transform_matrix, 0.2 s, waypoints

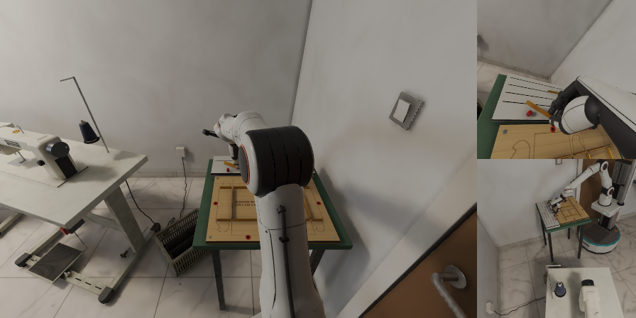R 721 -178 890, 0 2 -100, 64 -77 -1, 0, tips 21 57 177, 33 75 178, 9 76 177, -14 60 80, -31 60 72. Base. Head -23 36. Camera 23 122 1473, 74 -32 -59, -39 -92 0
matrix: 0.769 0.639 0.001 0.721 0.639 -0.769 0.017 -0.178 0.011 -0.012 -1.000 0.890; gripper: 0.000; thumb: 0.021 0.057 0.177; index: 0.033 0.075 0.178; middle: 0.009 0.076 0.177; ring: -0.014 0.060 0.080; little: -0.031 0.060 0.072
base: 0.000 0.000 0.000
head: -0.400 0.627

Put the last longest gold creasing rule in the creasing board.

matrix: 0.859 0.512 -0.012 0.691 0.512 -0.859 0.008 -0.180 -0.006 -0.013 -1.000 0.889; thumb: 0.023 0.076 0.170; index: 0.032 0.068 0.175; middle: 0.008 0.068 0.174; ring: -0.015 0.060 0.080
